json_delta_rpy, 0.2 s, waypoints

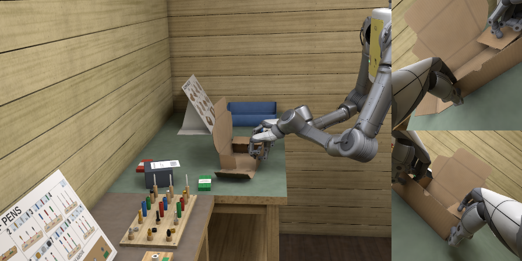R 570 -164 60, 50 10 -86, 85 16 51, 29, tips 14 19 122, 16 81 124, 7 47 80, -11 43 71. L 580 11 47, 21 -3 -98, -97 15 -21, 0, tips 18 -38 122, 19 -59 124, 7 -47 74, -11 -44 67. Base. Camera 500 1900 720, 17 -95 -27, -99 -16 -5

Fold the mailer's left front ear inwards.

{"right": {"position": {"x": 0.4, "y": -0.7, "z": -5.5}, "rotation": {"roll": 0.0, "pitch": 0.8, "yaw": 0.0}, "grip": 0.13, "thumb": {"thumb_x": 0.1, "thumb_y": 2.7, "thumb_z": -0.1}, "index": {"index_x": 1.0, "index_y": -7.0, "index_z": -0.9}, "middle": {"middle_x": 0.0, "middle_y": 0.0, "middle_z": -0.8}, "ring": {"ring_x": 0.0, "ring_y": 0.1, "ring_z": 0.3}}, "left": {"position": {"x": -1.0, "y": 0.0, "z": -1.9}, "rotation": {"roll": 0.1, "pitch": -0.1, "yaw": 0.0}, "thumb": {"thumb_x": 0.2, "thumb_y": -7.9, "thumb_z": -2.2}, "index": {"index_x": 2.0, "index_y": 9.0, "index_z": -4.0}, "middle": {"middle_x": 0.0, "middle_y": 0.0, "middle_z": -3.0}, "ring": {"ring_x": 0.0, "ring_y": 0.0, "ring_z": -3.0}}, "base": {"forward": -0.1, "left": -0.8, "turn_left": 0.0}}
